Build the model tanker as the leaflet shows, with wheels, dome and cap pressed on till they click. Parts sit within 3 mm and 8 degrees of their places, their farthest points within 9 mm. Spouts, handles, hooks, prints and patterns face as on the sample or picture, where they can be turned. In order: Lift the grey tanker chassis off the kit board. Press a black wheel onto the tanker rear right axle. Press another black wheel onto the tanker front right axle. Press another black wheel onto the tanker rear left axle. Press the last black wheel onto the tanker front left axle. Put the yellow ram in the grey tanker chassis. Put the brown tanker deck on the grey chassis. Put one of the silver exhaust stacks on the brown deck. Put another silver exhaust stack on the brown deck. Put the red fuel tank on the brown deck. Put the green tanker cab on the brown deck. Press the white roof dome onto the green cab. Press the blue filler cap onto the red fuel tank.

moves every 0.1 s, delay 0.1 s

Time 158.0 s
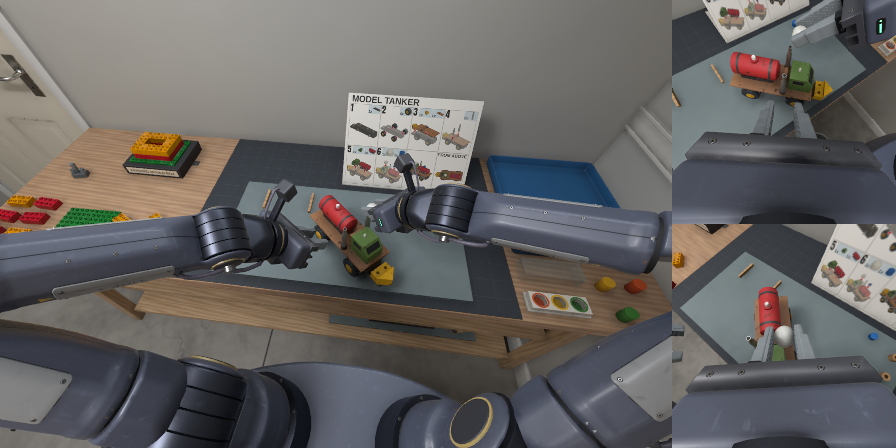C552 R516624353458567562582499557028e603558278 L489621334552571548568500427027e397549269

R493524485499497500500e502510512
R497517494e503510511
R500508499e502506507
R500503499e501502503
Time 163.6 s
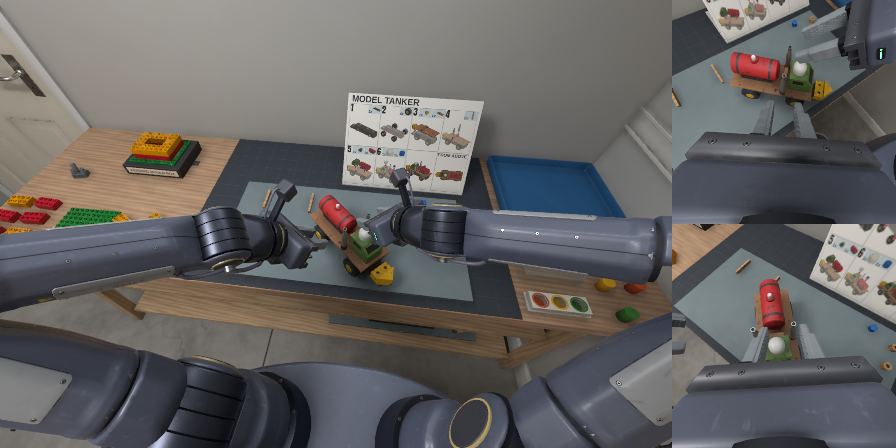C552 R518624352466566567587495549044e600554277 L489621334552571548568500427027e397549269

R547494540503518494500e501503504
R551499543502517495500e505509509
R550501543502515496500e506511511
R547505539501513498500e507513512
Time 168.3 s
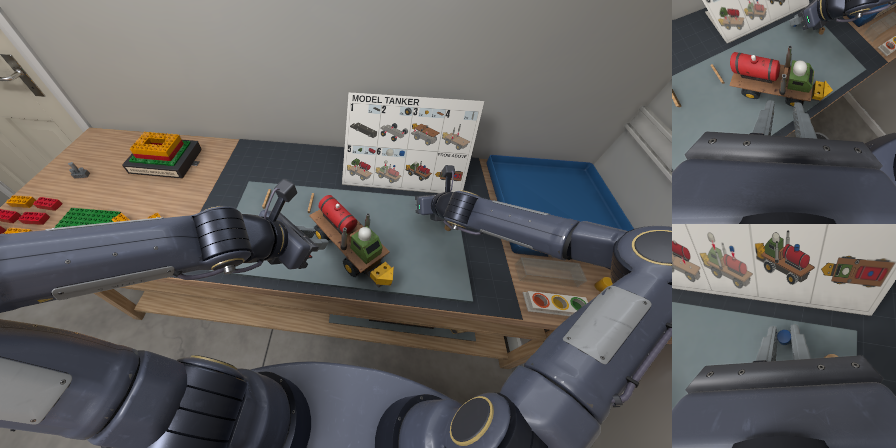C552 R565663398491567574599500512019e611589297 L489621333551571548568500427027e396549269

R481469491500495500500
R470461486500492500500
R460457482500490500500e489468491
R455456480500488500500e488471491
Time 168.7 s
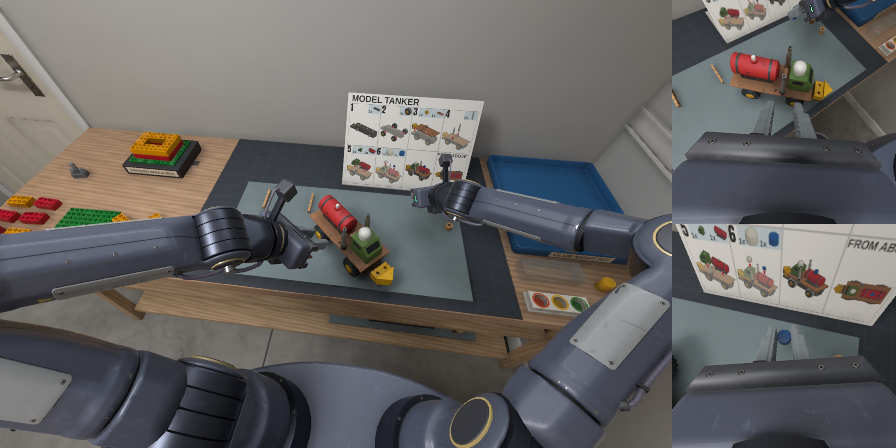C552 R556650394486567573598500519019e608580295 L489621333552571548568500427027e397549269

R453456479500488500500e488473491
R453459478500488500500e488477493
R450462477500488500500e489482496
R447472476500487500500
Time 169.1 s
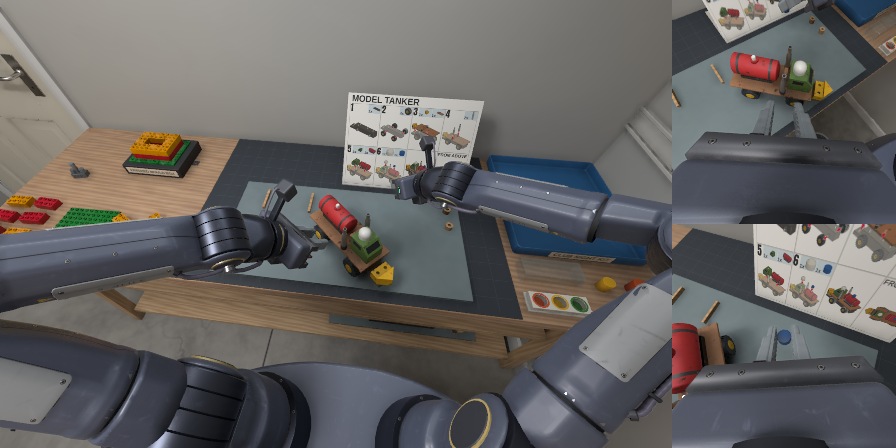C552 R537633386474567570593500535019e603568291 L489621334552571548568500427027e397549269

R444484474499488500500
R441492473499488500500
R441497472500488500500
R448502475500489500500
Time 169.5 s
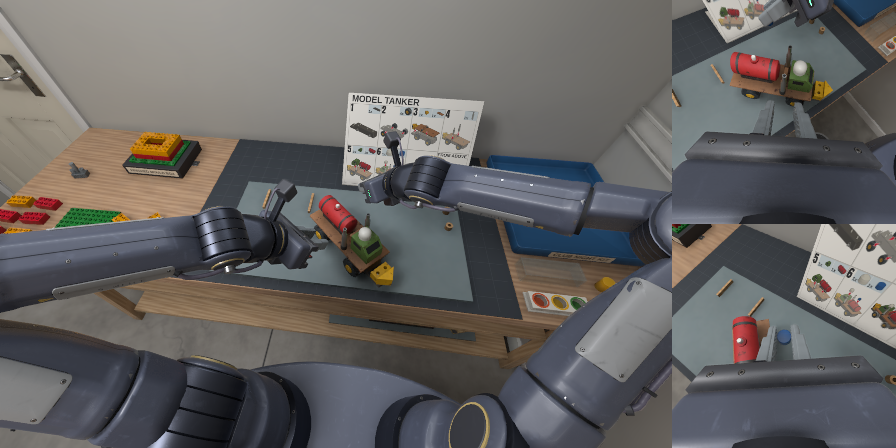C552 R514627376463568564586500551019e597564294 L489621334551571548568500427027e397548269

R458506479500492501500e485505517
R474507487500495501500
R488506494
R497503497500499500500
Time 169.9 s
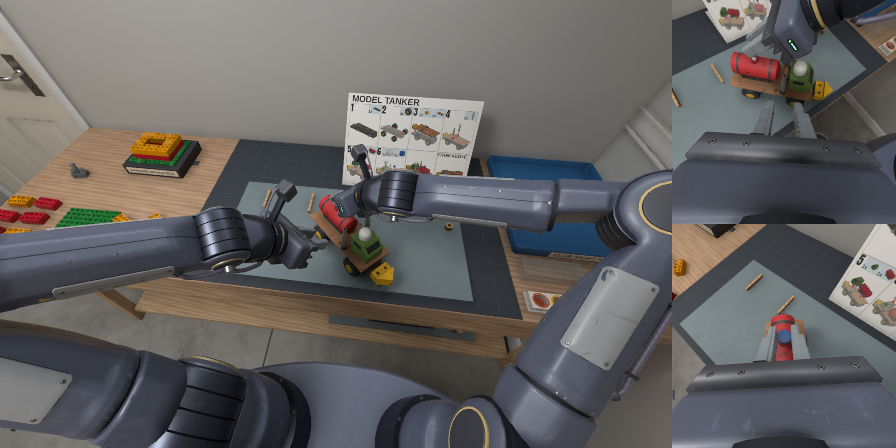C552 R499629369456567560580500559019e591565300 L489621334552571548568500427027e397548269

R499501498
hold
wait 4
R501500499
R501501500
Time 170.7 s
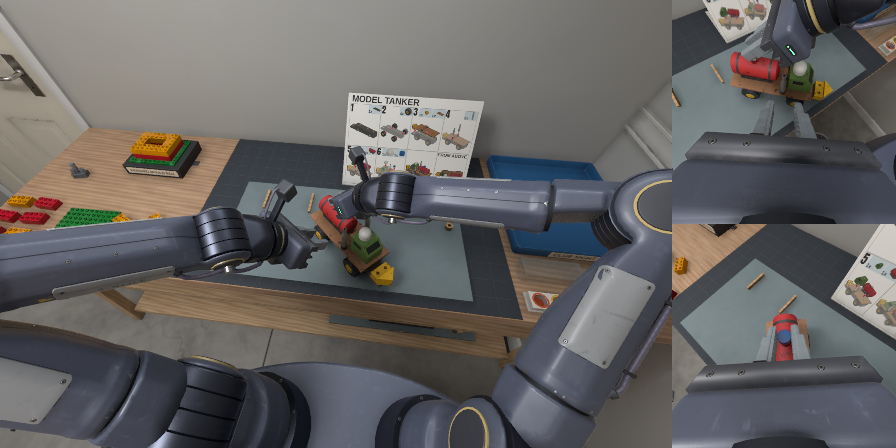C552 R498630369456567559580500560019e590566301 L489621334552571548568500427027e397548269

R501502500
R500503499
R500504499501500500500
R500504499
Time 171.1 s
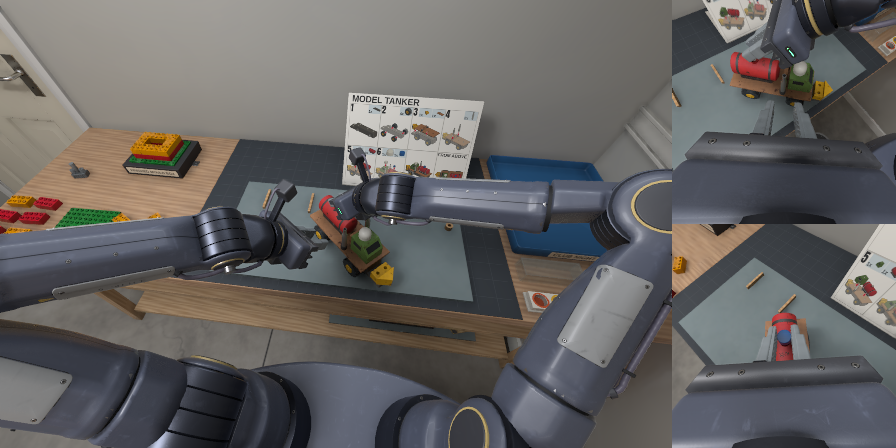C552 R498631369456567559580500560019e590566301 L489621334552571548568500427027e397548269

R501503499
hold
hold
hold
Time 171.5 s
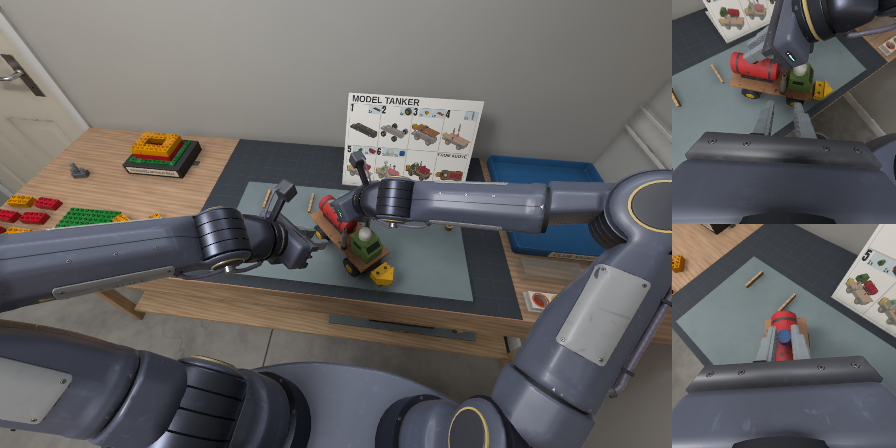C552 R498632369456567560580500560019e590567302 L489621334552571548568500427027e397548269

R500500499
R500502499
R500505499
R500506499
R500508499
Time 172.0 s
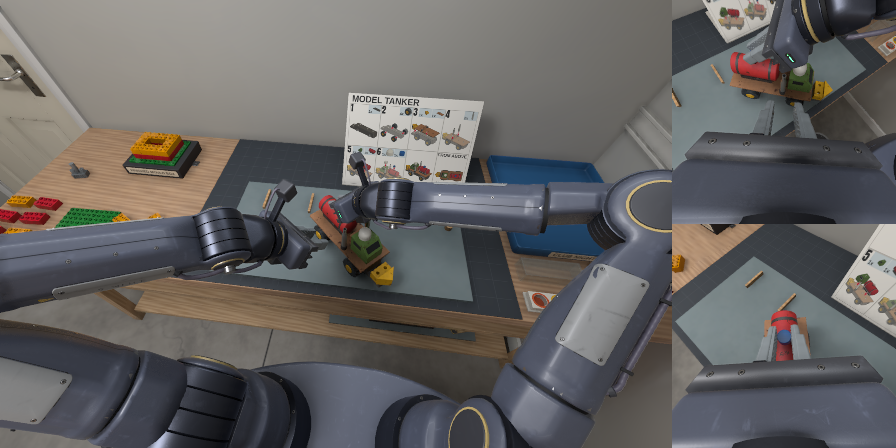C552 R498633369456566560580499560019e590567302 L489621334552571548568500427027e397548269

R500510499
R500512499
R500515499
R500517499
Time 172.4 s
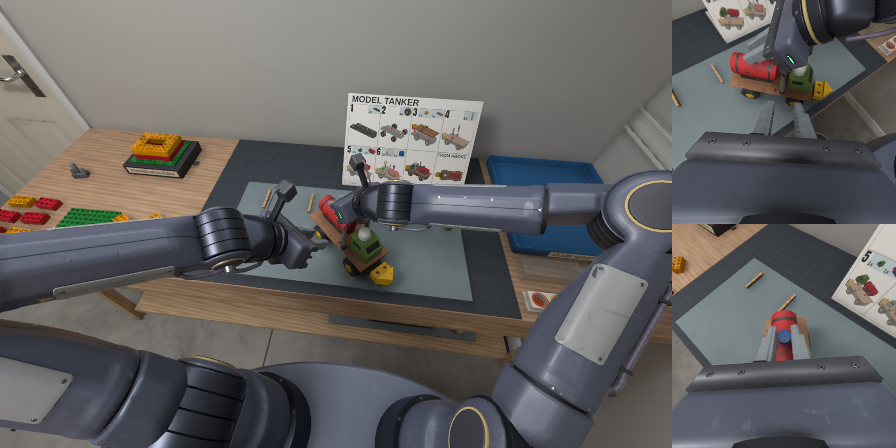C552 R498633370455565561580499560019e590567303 L489622334551571548568500427027e397548269

R501520499
R501522499
R500500501500500500500
hold
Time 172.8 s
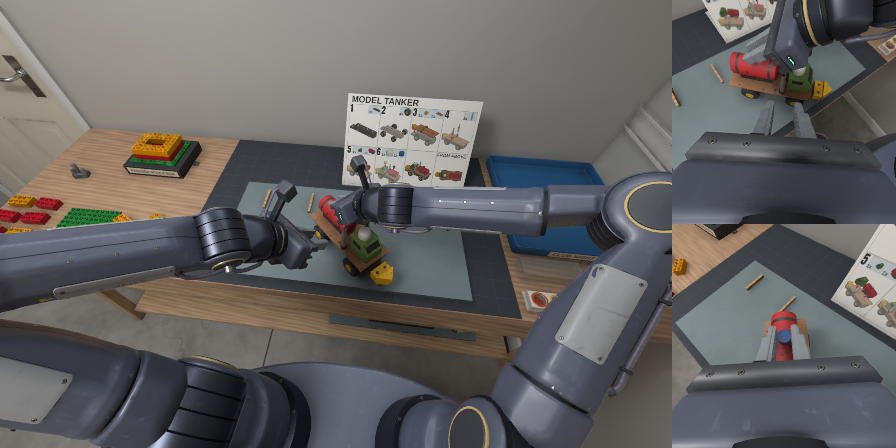C552 R498633370454564562580499560019e591568303 L489622334551571548568500427027e397548270

R499500500499500499500
hold
hold
hold
R500499499
